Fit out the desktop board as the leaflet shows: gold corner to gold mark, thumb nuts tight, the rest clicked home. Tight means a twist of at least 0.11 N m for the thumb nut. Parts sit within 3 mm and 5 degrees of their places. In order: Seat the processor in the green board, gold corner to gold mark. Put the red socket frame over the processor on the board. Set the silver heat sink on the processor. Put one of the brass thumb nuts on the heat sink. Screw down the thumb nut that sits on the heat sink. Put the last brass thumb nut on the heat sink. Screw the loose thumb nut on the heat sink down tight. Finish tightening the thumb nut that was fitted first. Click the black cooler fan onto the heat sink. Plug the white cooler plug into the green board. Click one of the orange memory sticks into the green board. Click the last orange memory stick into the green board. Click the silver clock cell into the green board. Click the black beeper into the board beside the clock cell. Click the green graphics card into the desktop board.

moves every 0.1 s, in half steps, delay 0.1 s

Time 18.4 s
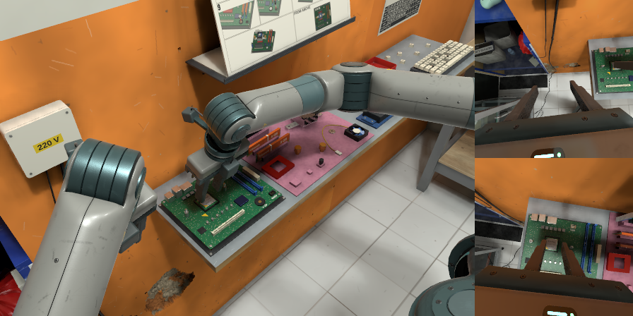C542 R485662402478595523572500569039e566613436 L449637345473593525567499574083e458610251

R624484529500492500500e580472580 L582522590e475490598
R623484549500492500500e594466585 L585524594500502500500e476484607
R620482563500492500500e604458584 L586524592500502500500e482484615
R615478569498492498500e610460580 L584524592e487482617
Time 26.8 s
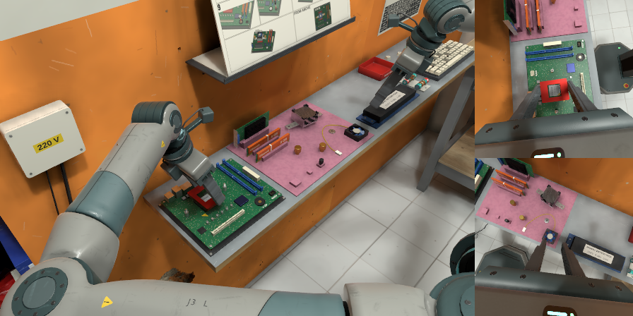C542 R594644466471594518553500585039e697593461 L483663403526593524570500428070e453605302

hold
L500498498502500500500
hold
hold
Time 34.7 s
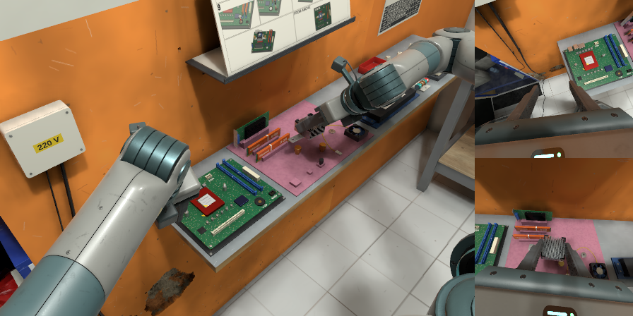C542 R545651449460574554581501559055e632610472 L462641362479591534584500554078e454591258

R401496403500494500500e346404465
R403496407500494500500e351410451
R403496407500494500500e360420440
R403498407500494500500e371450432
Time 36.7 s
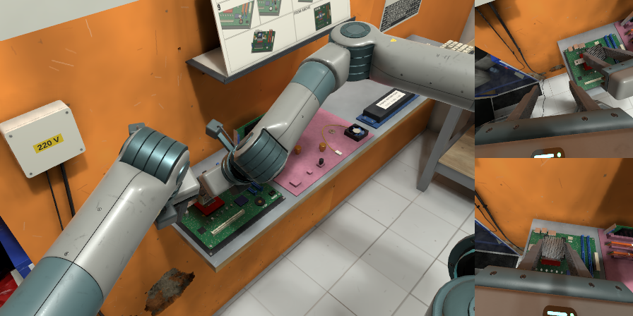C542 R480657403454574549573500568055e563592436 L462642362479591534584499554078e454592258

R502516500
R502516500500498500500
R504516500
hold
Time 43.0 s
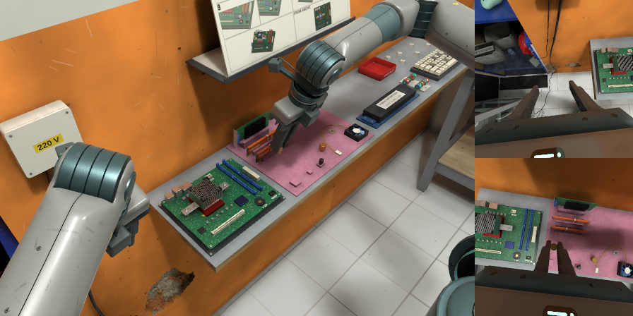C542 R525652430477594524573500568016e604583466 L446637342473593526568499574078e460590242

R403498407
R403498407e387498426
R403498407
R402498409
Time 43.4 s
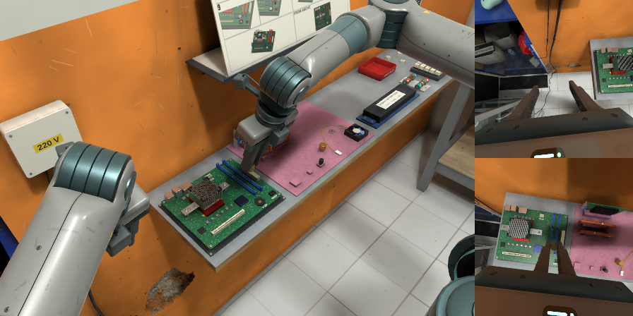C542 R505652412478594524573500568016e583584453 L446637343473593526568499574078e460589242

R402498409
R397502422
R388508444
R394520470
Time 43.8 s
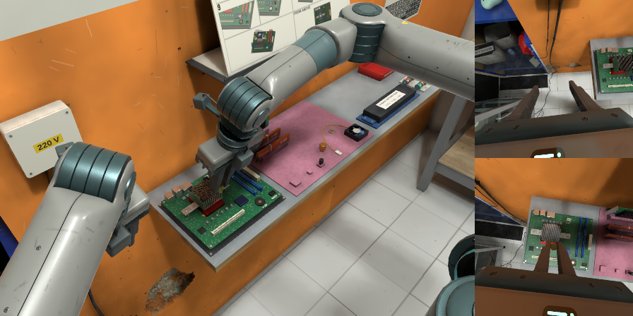C542 R487652396478594524573500568016e565584437 L446637342473593526567499574078e460589242

R416532492
R449532506
R479520509
hold
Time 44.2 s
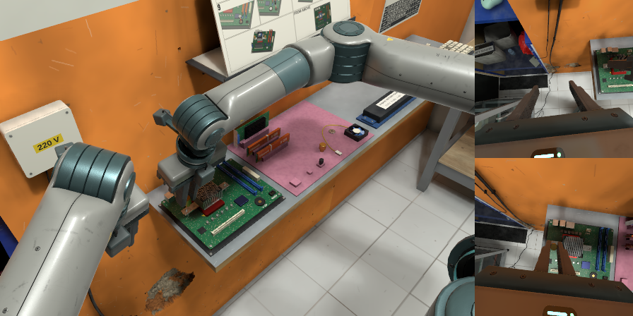C542 R471657392478594524573500568016e556588425 L445637342473593526567499574078e460589242

hold
hold
hold
R502504500500500498500
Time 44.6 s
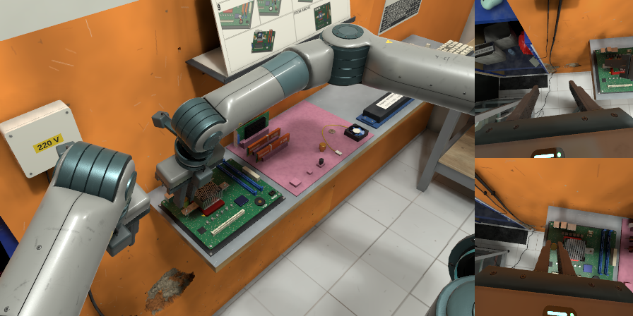C542 R470658392477594524573500568016e556589425 L446637343473593526568499574078e460589242

R504510500
R504516500
R504516500
hold
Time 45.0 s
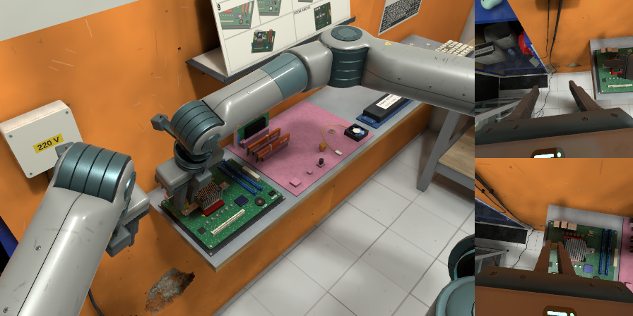C542 R470660392478594524573500568016e555590425 L446637342473593526568499574078e460589242

hold
hold
hold
R502500500500500500510
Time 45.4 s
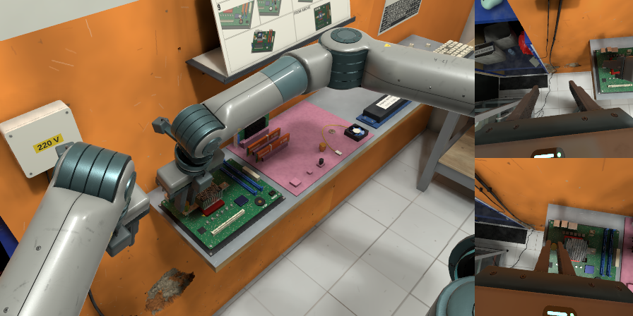C542 R470661392478594524573500568016e555590425 L446637342473593526568499574078e460589242

R502500500500500500509
hold
R504498500494500496500
R504498498489500489500
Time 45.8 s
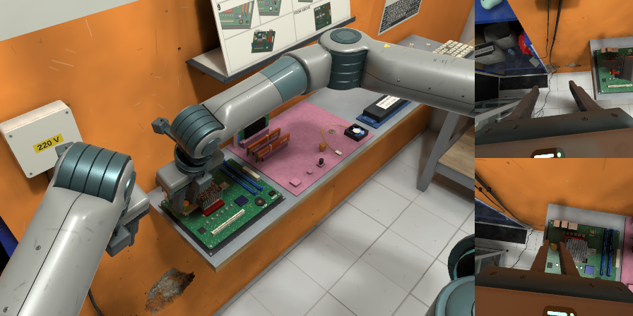C542 R470661392478595524573500568025e555591425 L446637343473593526568499574078e460589242

R506498498481500483500
R506500496477500480500
R506500496474500478500
R504500496476500478500
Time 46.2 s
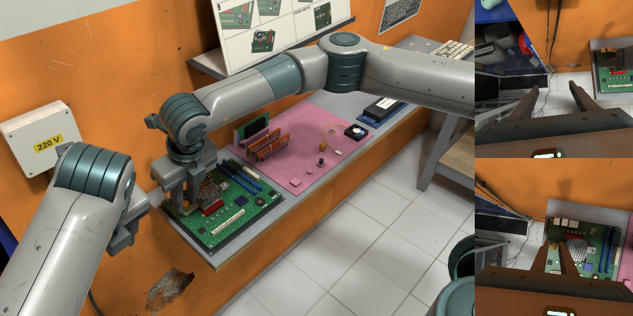C542 R471661392487598515573499568025e554592424 L446637343473593526568499574078e460589242

R504498496479500480500
R504500496485494485500
R504500498493458491500
R504498500496418496500
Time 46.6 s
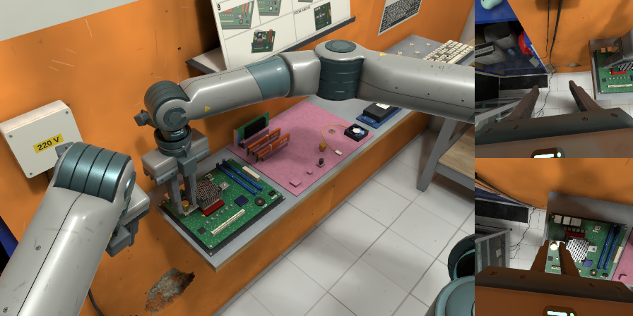C542 R471662391500600501571499570025e552594420 L446637343473593526568499574078e460589242

R504498502500390500500
R504496500500380500500
R504498500500376500500
R502498500500376500500
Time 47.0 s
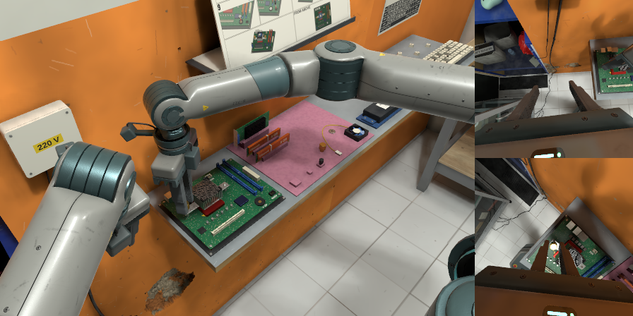C542 R471662391501600501514499599025e552594419 L446637343473593526568499574078e460589242

R502498500498376500500
R502498498498378500500
R504496500498378500500
R504498500500378500500
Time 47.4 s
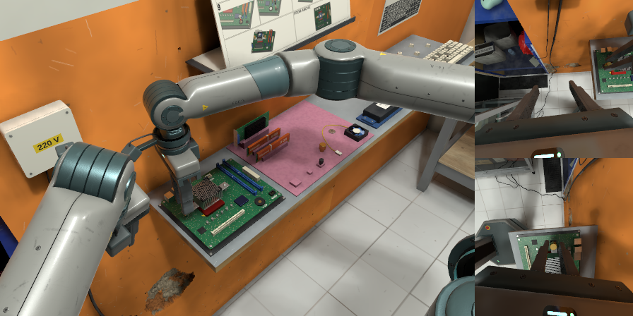C542 R471662391501600500442500582025e552593419 L446637343473593526568499574078e460589242

R504498500500376500500
R504498500500376500500
R502496498500376500500
R502496500500376500500
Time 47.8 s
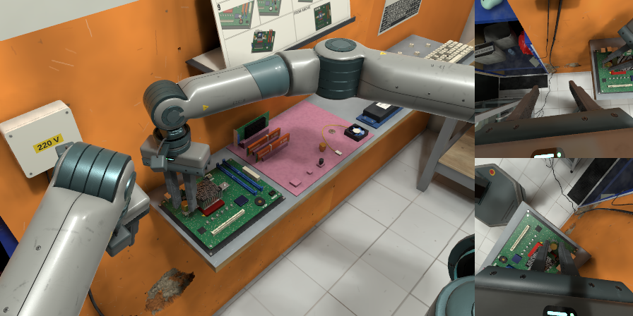C542 R471662391501600500402500519025e552593419 L446637343473593526568499574078e460589242

R504498500500376500500
R504498500500378500500
R504498500500378500500
R502498500500378500500
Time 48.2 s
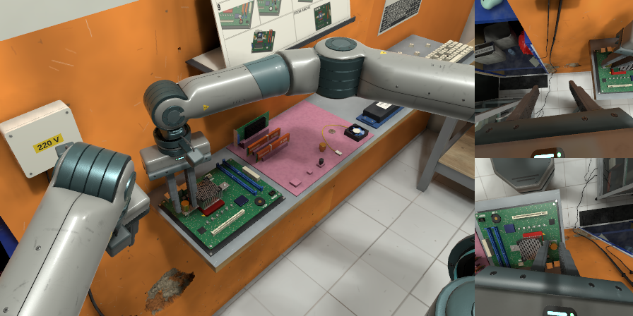C542 R471662391500600500415500447025e552593419 L446637343473593526568499574078e460589242

R504498500500376500500
R504498500500376500500
R504498500500376500500
R502498500500384500500
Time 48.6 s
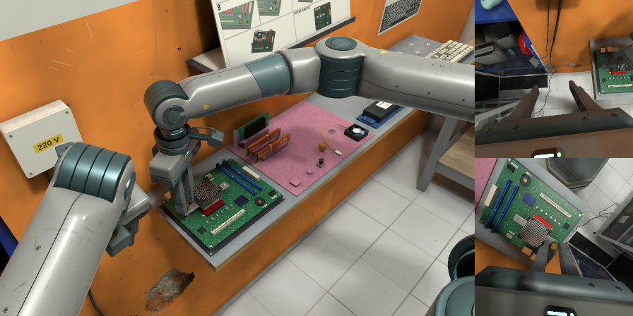C542 R471662392500600500475500403025e552592420 L446637343473593526568499574078e460589242

R502496500500420500500
R502496498500460500500
hold
hold
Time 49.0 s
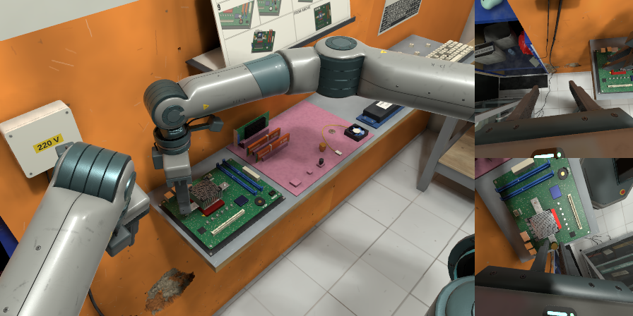C542 R471662392500600500520500402025e552592420 L446637343473593526568499574078e460589242

R504498500500500500500
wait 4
R504498500
hold
hold
R504498500500544500484
R504498500500586500500
R504498502502618500500
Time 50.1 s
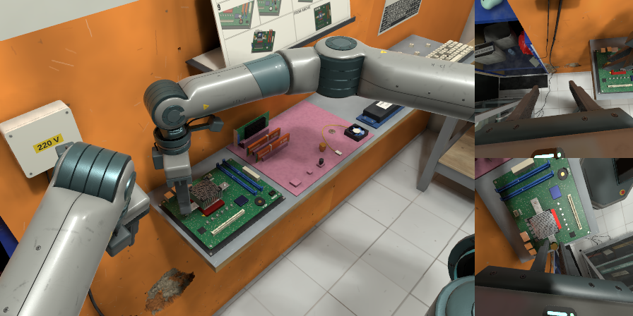C542 R471662391500600500515500401017e552592420 L446637343473593526568499574078e460589242

R504498502502626500500
R504498502502626500500
R504498502500626500500
R504498502502626500500
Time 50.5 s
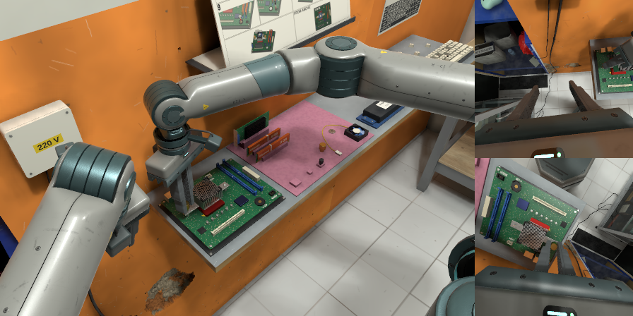C542 R471662391500600500444500417016e552592420 L446637342473593526568499574078e460589242

R504498502502628500500e498508494
R504498502502628500500
R504498502500628500500
R504498502502626500500
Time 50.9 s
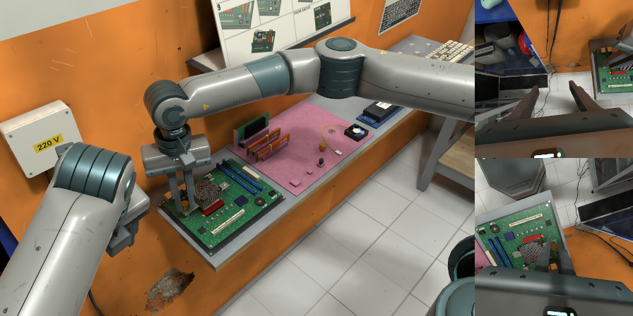C542 R471662391500600500402500480016e552593420 L446637342473593526568499574078e460589242

R504498502502626500500
R504498502502626500500
R504498502502628500500
R504498502502628500500
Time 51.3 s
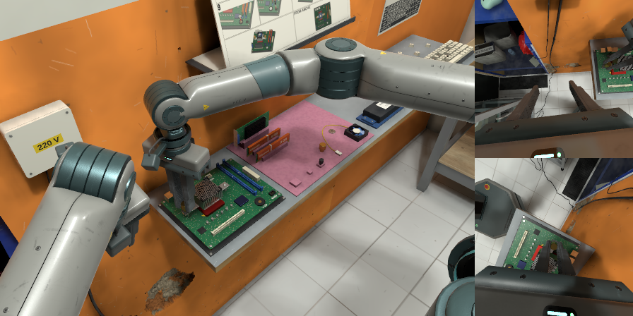C542 R471662391500600500416500555016e552593420 L446637343473593526568499574078e460589242

R504498502502628500500
R504498502502626500500
R504498502502626500500
R504498502502626500500
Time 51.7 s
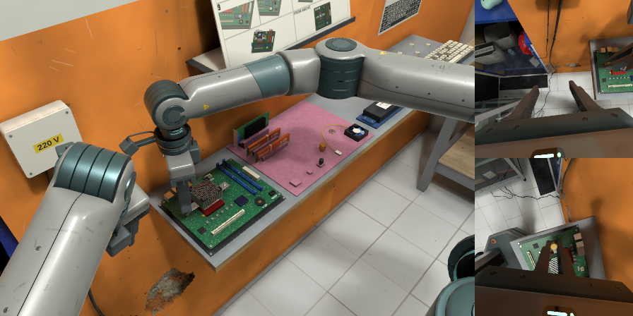C542 R471662391500600500479500598016e552593420 L446637343473593526568499574078e460589242

R504498502502628500500e497512492
R504498502502628500500
R504498502502628500500
R504498502500626500500
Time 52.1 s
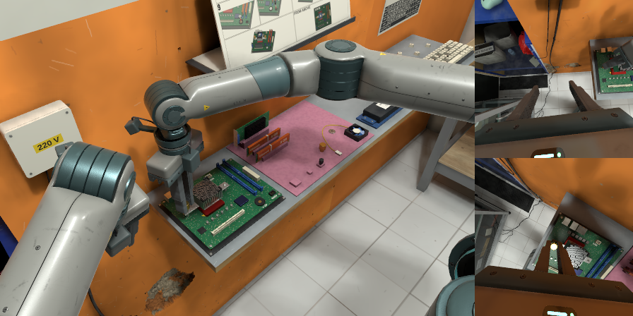C542 R471662391500600500554500584016e552594420 L446637342473593526567499574078e460589242

R504498502500626500500
R504498502500626500500
R504498502502628500500
R504498502502628500500
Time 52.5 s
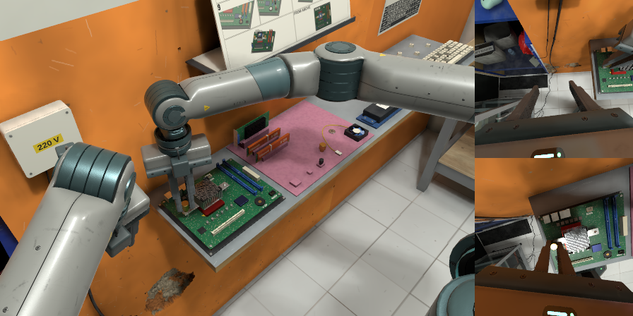C542 R471662391500600500597500523016e552595420 L446637342473593526568499574078e460589242

R504498502500628500500
R504498502500626500500
R504498502500620500500
R504498502500584500500
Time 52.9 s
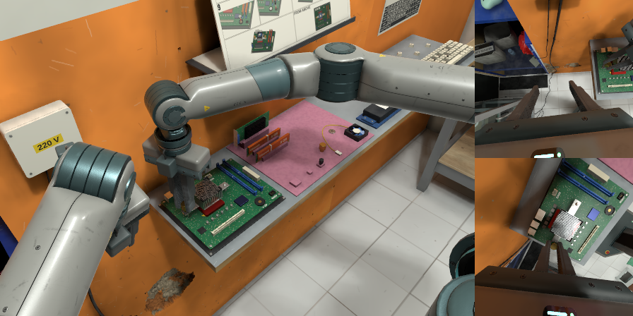C542 R471662391500600500585500447016e552595420 L446637342473593526568499574078e460589242

hold
hold
hold
hold
